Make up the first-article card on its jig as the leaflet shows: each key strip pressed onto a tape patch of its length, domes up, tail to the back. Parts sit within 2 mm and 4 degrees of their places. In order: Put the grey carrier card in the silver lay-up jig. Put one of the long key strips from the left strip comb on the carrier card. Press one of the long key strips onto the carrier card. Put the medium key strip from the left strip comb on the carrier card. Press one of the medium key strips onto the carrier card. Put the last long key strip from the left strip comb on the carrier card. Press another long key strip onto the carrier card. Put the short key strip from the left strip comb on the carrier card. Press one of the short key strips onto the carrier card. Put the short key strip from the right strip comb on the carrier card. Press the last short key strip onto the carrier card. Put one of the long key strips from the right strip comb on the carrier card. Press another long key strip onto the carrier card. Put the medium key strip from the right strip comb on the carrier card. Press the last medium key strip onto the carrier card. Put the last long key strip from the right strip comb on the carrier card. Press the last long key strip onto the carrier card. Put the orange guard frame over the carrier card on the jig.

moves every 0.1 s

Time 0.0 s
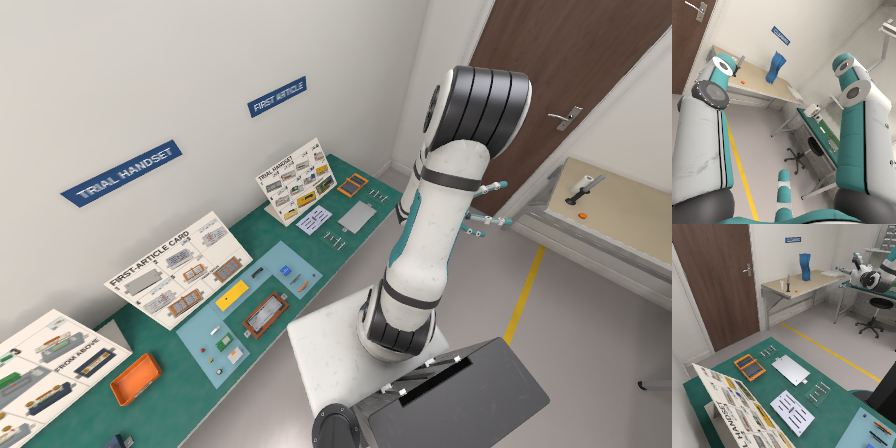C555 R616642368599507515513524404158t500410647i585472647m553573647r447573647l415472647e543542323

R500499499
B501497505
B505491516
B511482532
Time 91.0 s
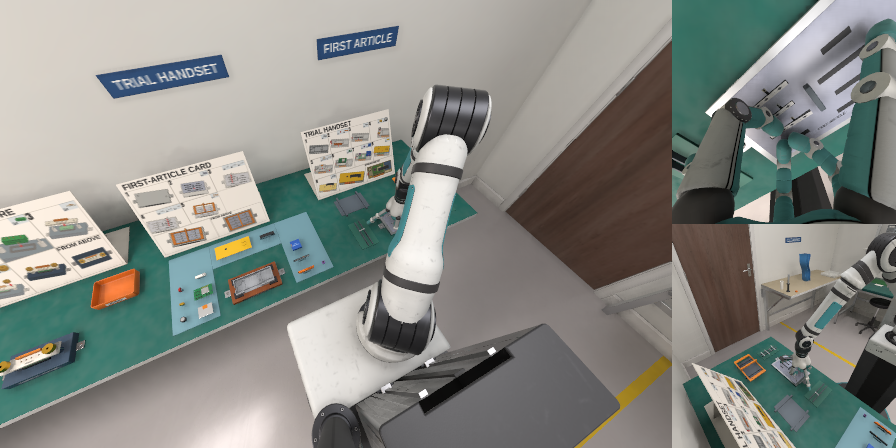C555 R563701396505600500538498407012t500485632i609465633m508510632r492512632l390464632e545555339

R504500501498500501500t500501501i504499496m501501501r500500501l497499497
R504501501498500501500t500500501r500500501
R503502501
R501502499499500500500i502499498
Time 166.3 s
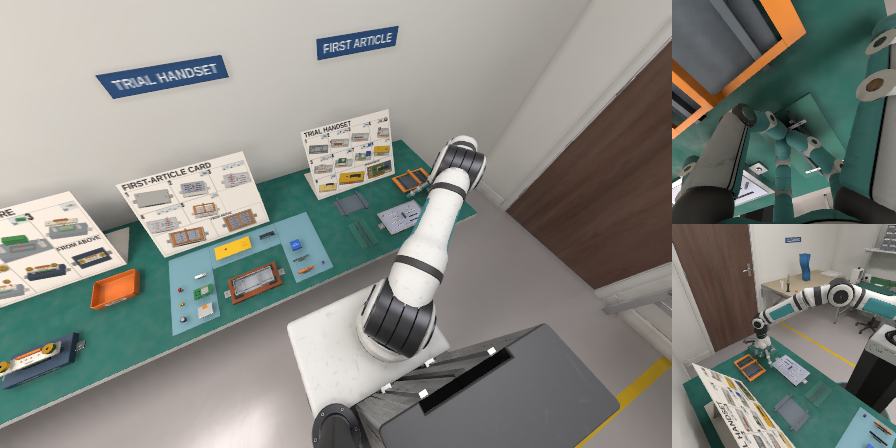C555 R611703435498600498544499410003t500491633i613463629m507508634r494507634l387464629e569594355

Rt500501498m498499498r502499498
Rt500502497i497501503r502499496l503501503
Ri495501504l505501504
Ri495502504l505501504
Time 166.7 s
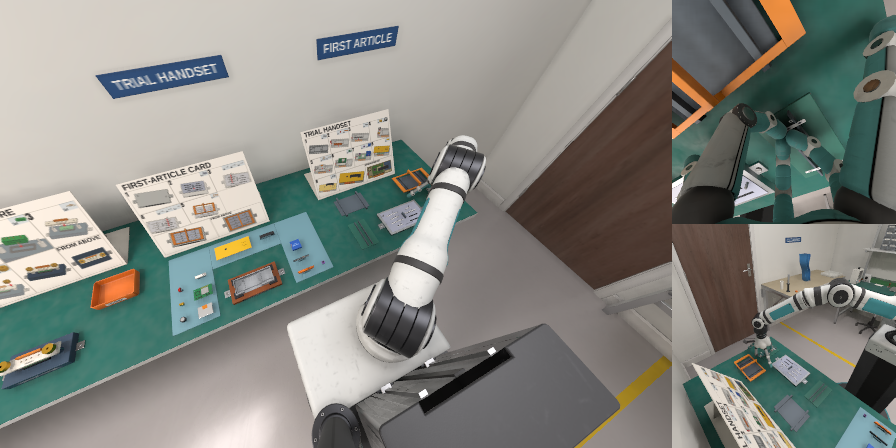C555 R611703435498600498544499410003t500491633i611464631m507508633r493507633l389464631e569594355

Ri496501503l504501503
hold
Ri498500502l502501502
hold
R499496499
R499493499
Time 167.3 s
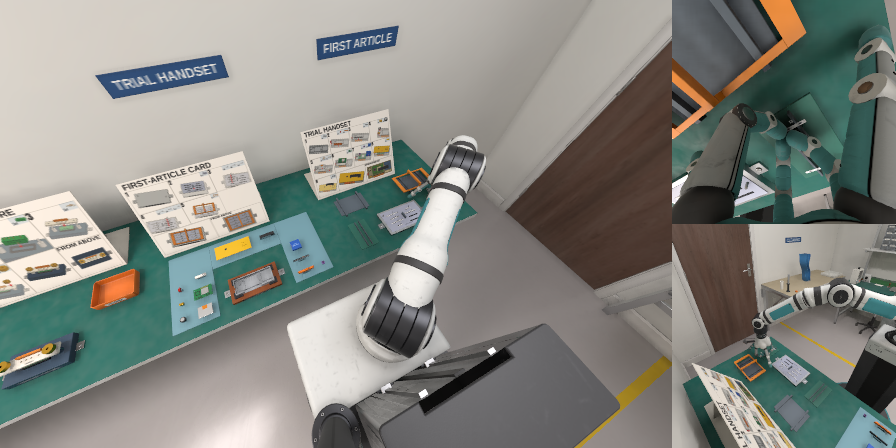C555 R611703435498600498544499410003t500491633i606465635m507508633r493507633l394466635e569594355

R500489499
R500488499
R500491499
hold
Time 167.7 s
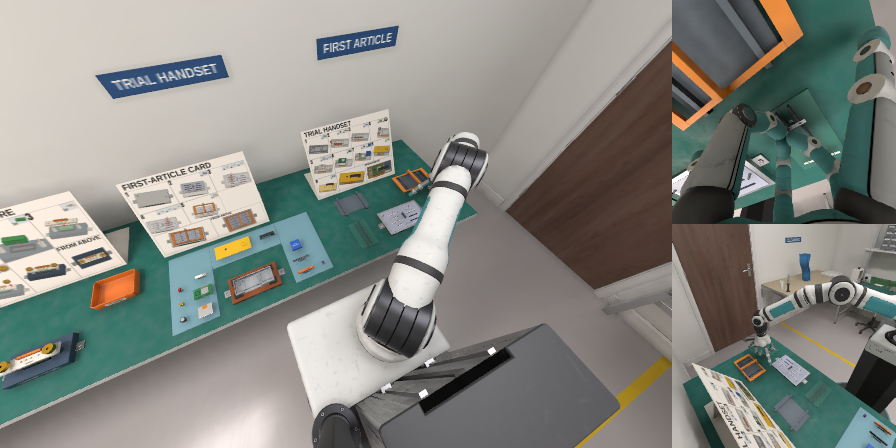C555 R611699435498600498544499410003t500491633i606465635m507508633r493507633l394466635e569591354

hold
R497495496
R493492492
R484493483
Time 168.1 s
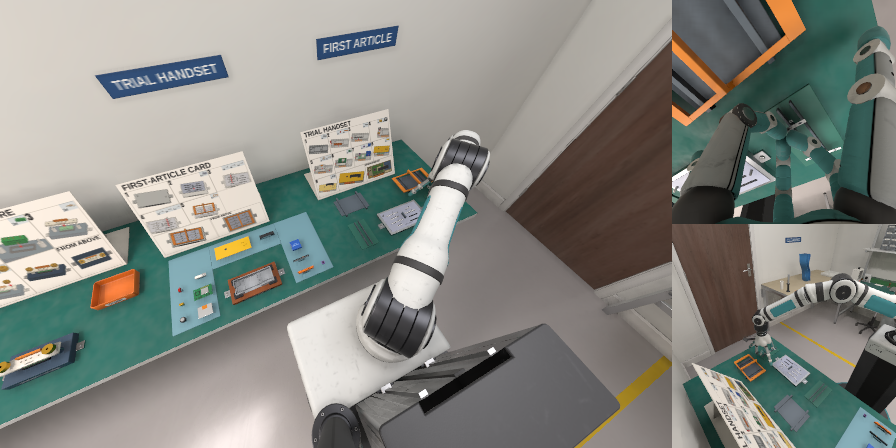C555 R610698433498600498544499410003t500491633i606465635m507508633r493507633l394466635e568588353

R475497474500500501500
R468498467
R465498464
R464499462499500500500
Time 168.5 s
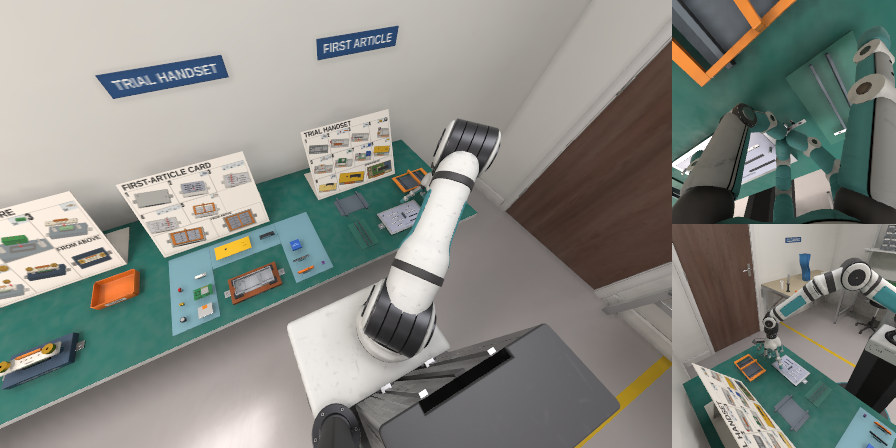C555 R597697420498600499544500410003t500491633i606465635m507508633r493507633l394466635e563573348

R464499463498500501500
R467501466
R473503471
R483507481
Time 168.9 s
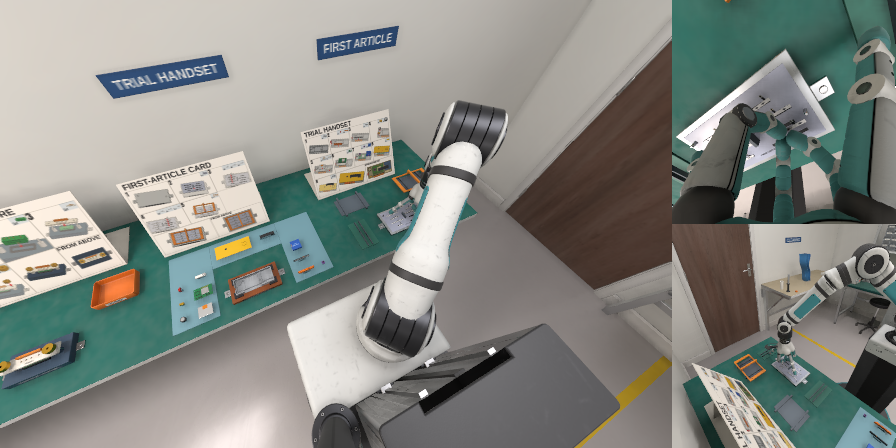C555 R584698406497600497545499410003t500491633i606465635m507508633r493507633l394466635e557562343

R492509491
R498507497
hold
hold
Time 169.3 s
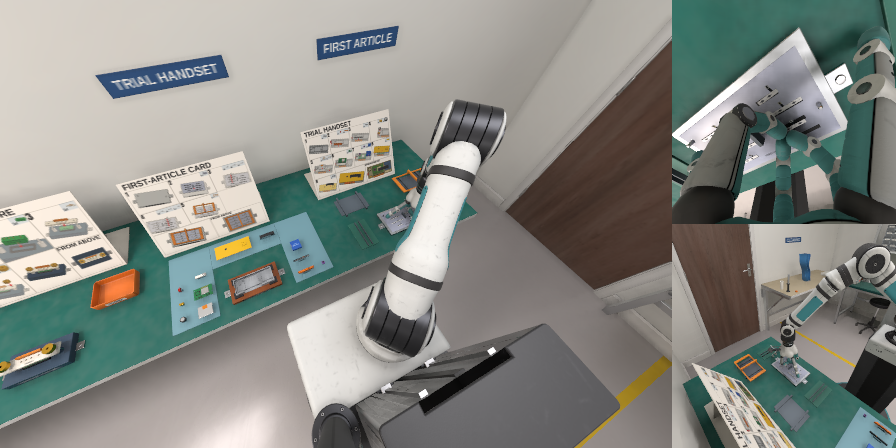C555 R581701404497600497545499410003t500491633i605465635m507508633r493507633l394466635e557563343

hold
R500501499500501500500
R500503500
R500503500
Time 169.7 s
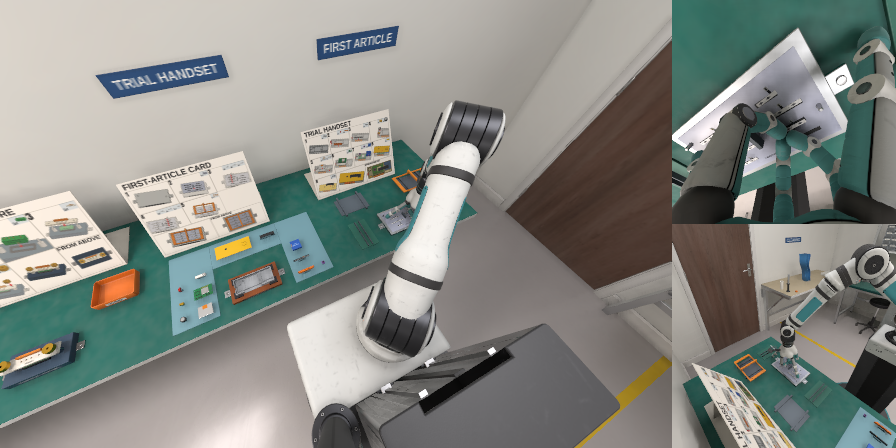C555 R582702404497600497544498410003t500491633i605465635m507508633r493507633l394466635e557563344

R500502499
hold
Rt500501499m498499499r502499499
Rm499500500r501500500
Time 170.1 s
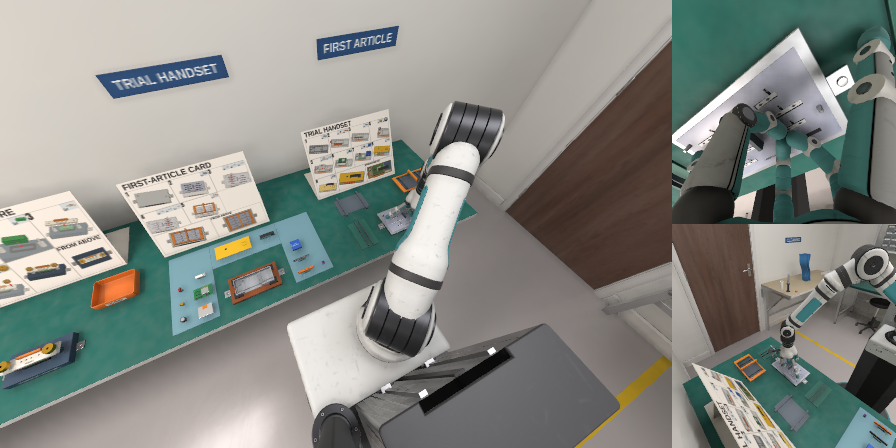C555 R582702404497600497544498410003t500491633i605465635m507508633r493507633l394466635e557564344

Rt500499500m500501500r500501500
Rm501501500
Rt500498500r499501500
Rt500497500i502500499m502503500r499503500l498499499
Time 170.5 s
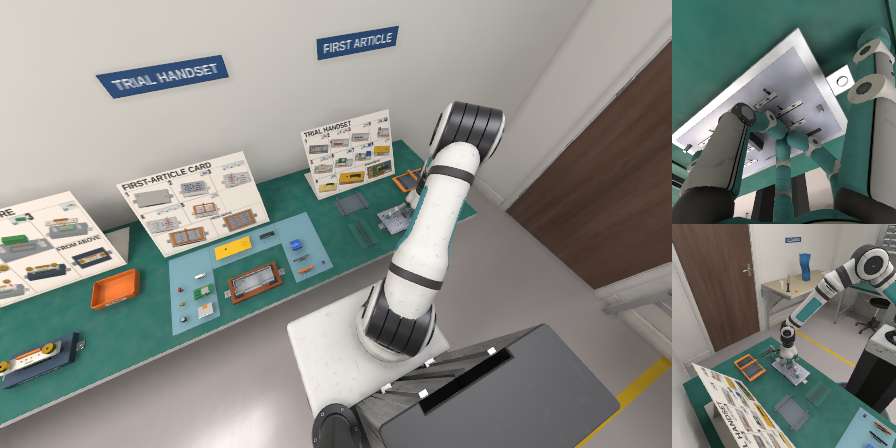C555 R582702404497600497544498410005t500490633i606465635m508508633r493508633l394466635e557564344

Rt500495500m502504500r498504500
Rm502504500r498503500
hold
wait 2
R500498499m500500501
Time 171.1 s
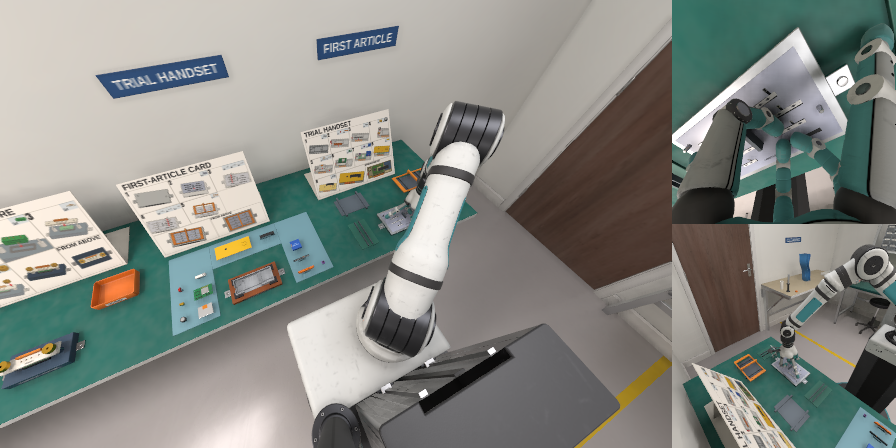C555 R582703404497600497544498410013t500486633i607465634m510512633r491511633l392465634e557564344

R500497499
R500496499i501499499m499499500l499500499
R500496499i503499497r501500499l497499497
Ri504499496l496499496
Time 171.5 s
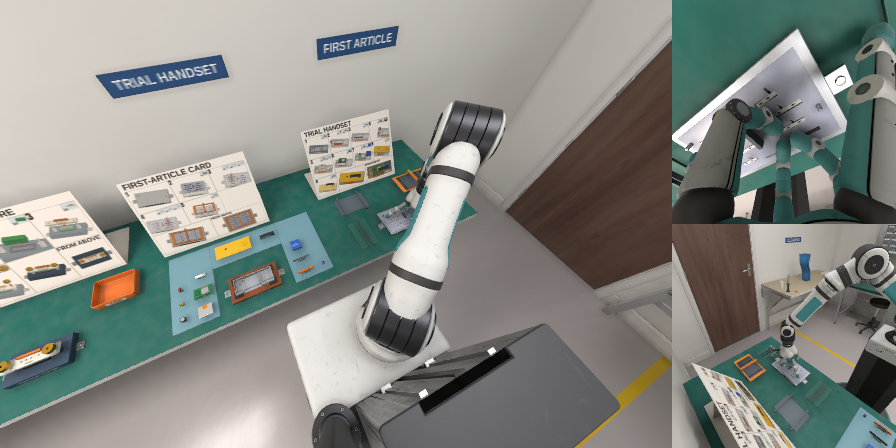C555 R582702404497600497544498410013t500485633i608465633m509512633r491511633l392465633e557563343

Ri504499496
Rt500501500l497499497
hold
hold
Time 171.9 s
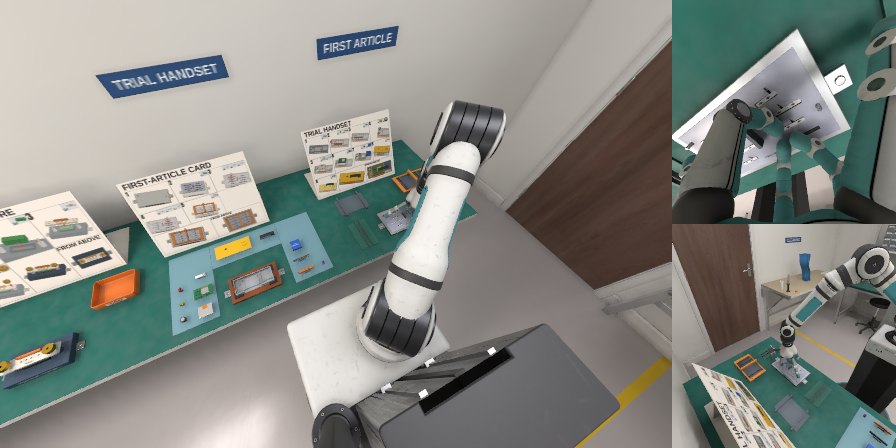C555 R582701404497600497544498410012t500486633i612464630m509511633r492511632l388464629e557563343

R503499496498500499500
R506499494497500498500
R507500494497500498500
R505503495498501498500
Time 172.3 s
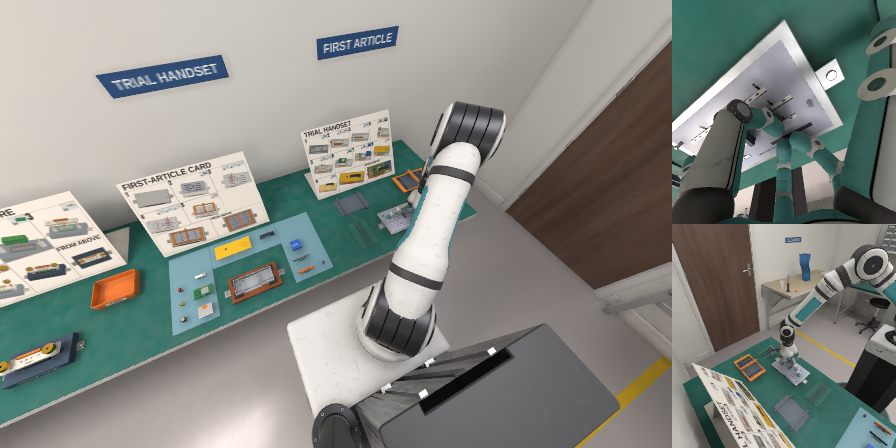C555 R584702403499600493543494410012t500486633i612464629m509511633r492511632l388464629e557564344

R502505496
R500506498
R500507498t500499501
R500508498t500498502
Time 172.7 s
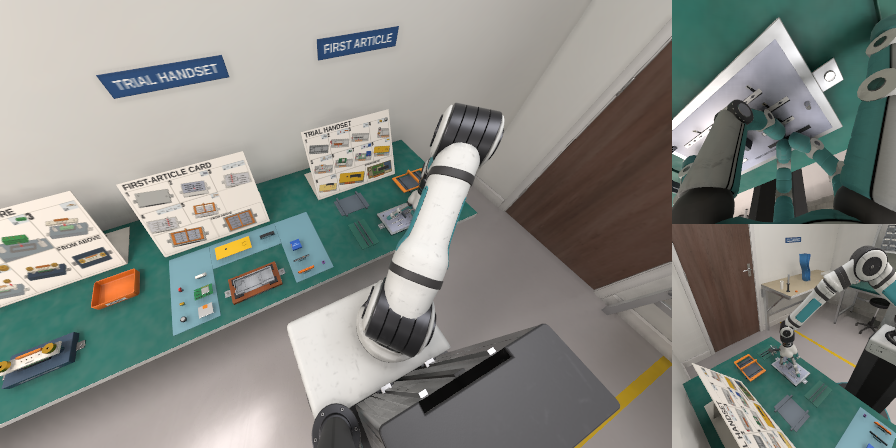C555 R585703403500600493543494410010t500489630i612464629m508511631r492511632l388464629e558565345

Rt500497504
Rt500496505
Rt500495505m501501502r500501501
Rt500494506m501501503r500501502
R499506497t500494507
R499500497t500493507m501502503
R500494498t500493507
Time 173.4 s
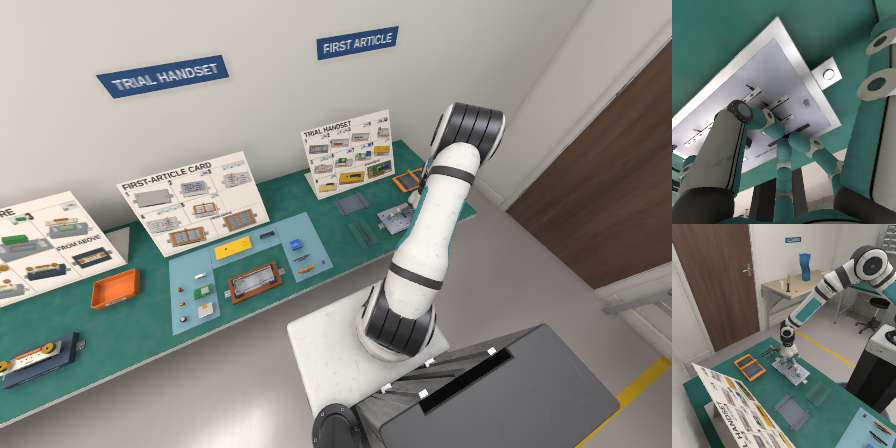C555 R585702402500600493543494410011t500487632i612464629m508511633r492511633l388464629e558564344

R505487500t500493506
R513481504500500501500m500500499
R527485509501502501500t500502498r500500499
R540494513502503502500t500504496
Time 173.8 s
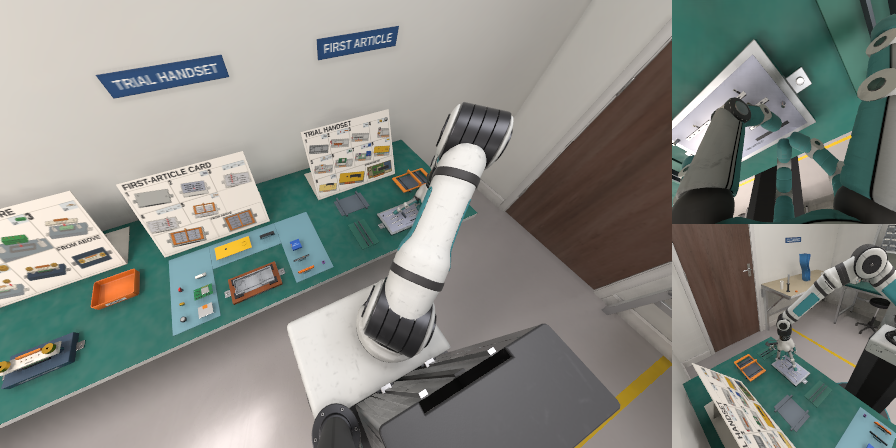C555 R593697405499600494541495409014t500483636i612464629m508512633r492511633l388464629e560564343

R548500516502503502500t500504496i501500500
R550500517502503502500
R546499516502504502500t500501499
R541499514502503501500
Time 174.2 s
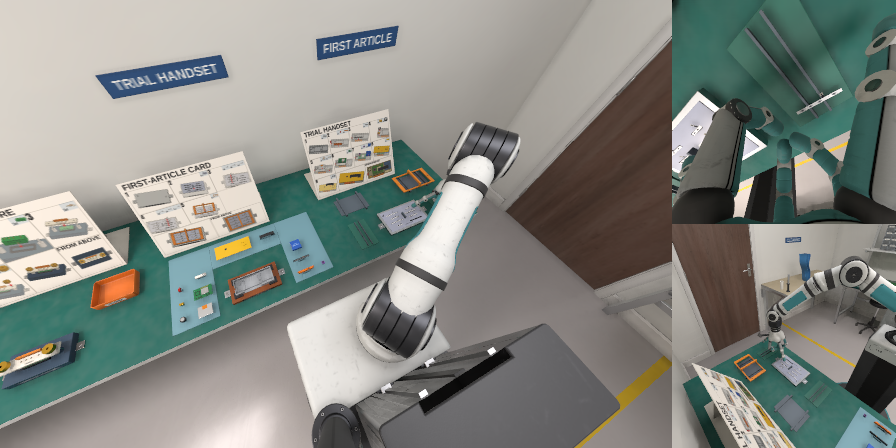C555 R613697413495600496537498407012t500485633i613464629m508512633r492511632l388464629e570574345

R529499509502502500500
R517499505
R508498502501501500500
hold
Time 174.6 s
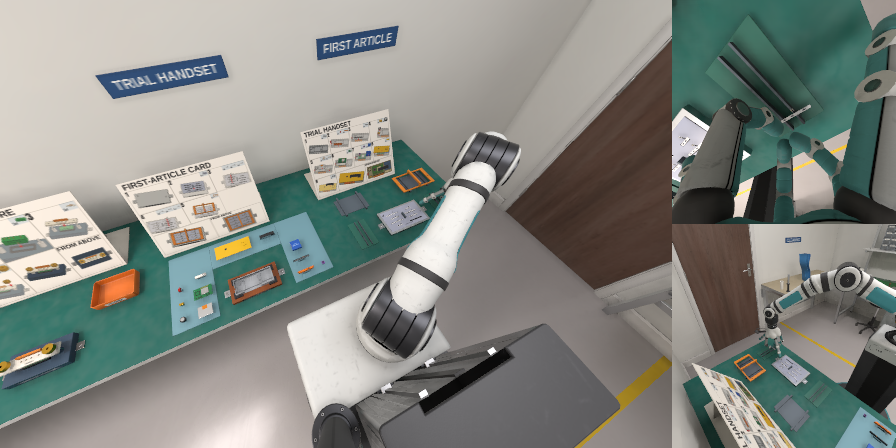C555 R620697415494600498535500406012t500486633i613464629m508512633r492511632l388464629e575580346

hold
hold
R499504499
R499509499
R500511499
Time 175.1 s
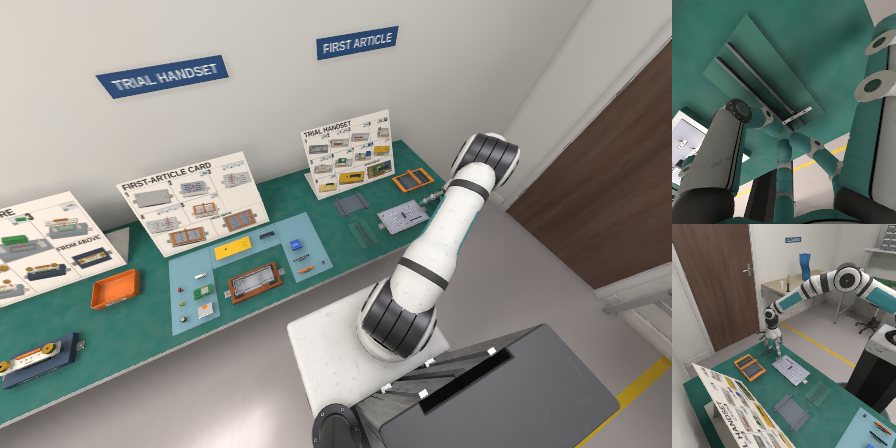C555 R620699416494600498535500406012t500486633i613464629m508512633r492511632l388464629e575581346

R500511499500500499500
R500508499
R499505499
hold
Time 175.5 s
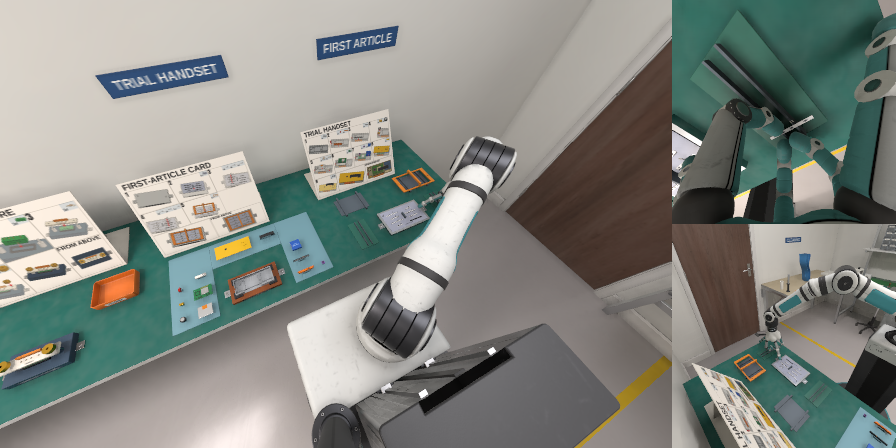C555 R620703416495600497535499406012t500486633i613464629m508512633r492511632l388464629e575584347

hold
Rt500501500m499498500r501499500
Rt500504500m497496500r502496500
Rm497496500
Rt500504501m497496500r503496501
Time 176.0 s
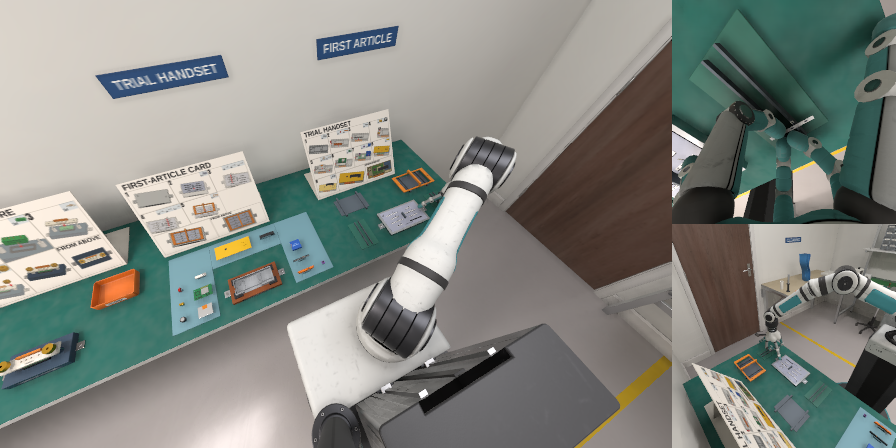C555 R620703416495600497535499406005t500489632i613464629m507508633r493508632l388464629e575584347

Rt500504500m499500499r503496500
Rt500504500r504496501
Rt500501500m498500499r502498500
Rt500501498i498500502m497498498r502499498l502500502
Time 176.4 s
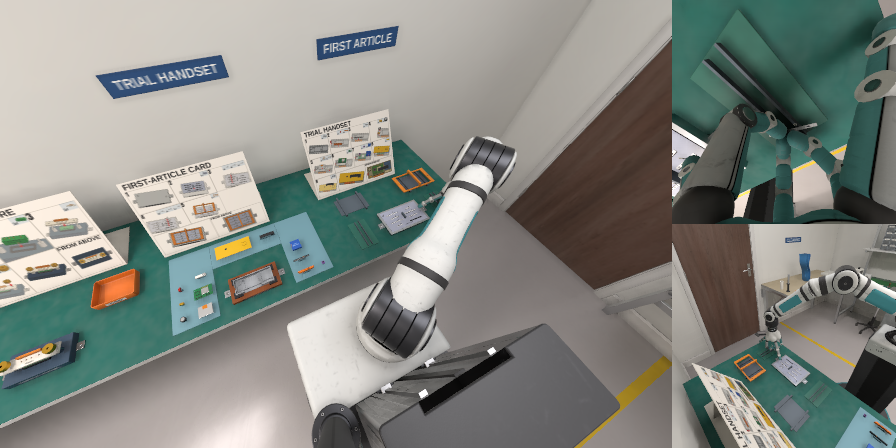C555 R620703416495600497535499406003t500491634i613464629m507508633r494507634l388464629e576584347

Ri496501503l503501503
Rl504501503
Ri497501502l505502504
Ri497501503l504501503
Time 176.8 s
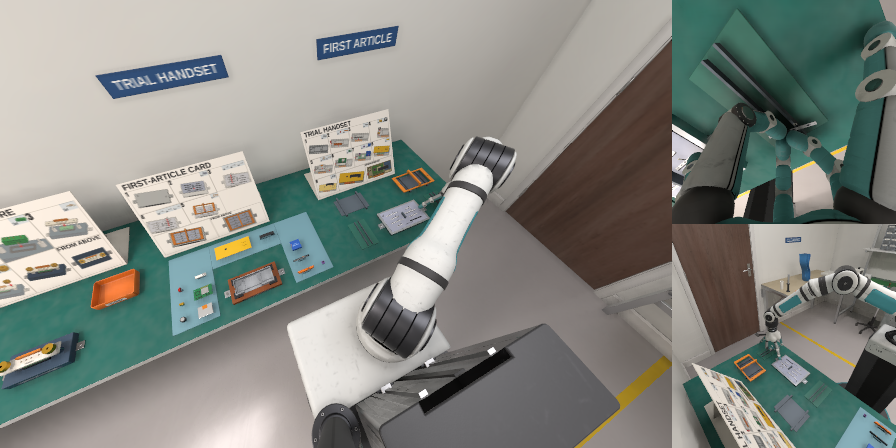C555 R620703416495600497535499406003t500491632i609465632m507508633r494507633l392465633e576584347

hold
R499499499
R499496499
R499493499i501500499l501500501
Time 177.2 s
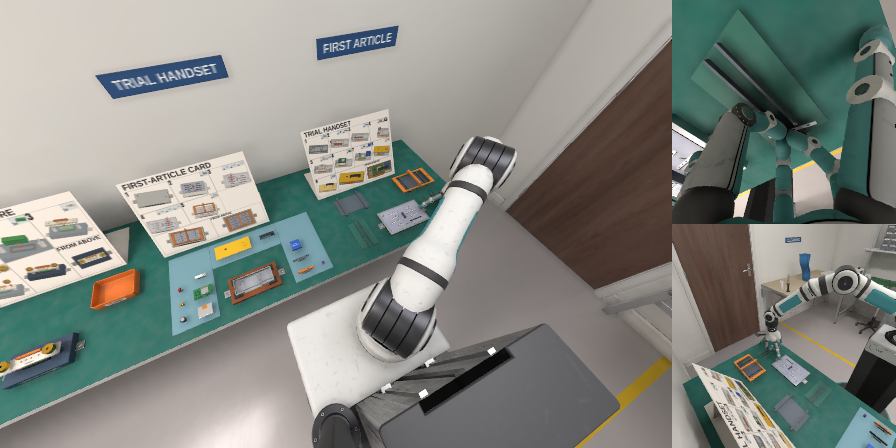C555 R620702415495600497535499406003t500491632i607465635m507508633r494507633l394465634e575583347

R500489499
R500488499
Ri499500500
Ri498500501
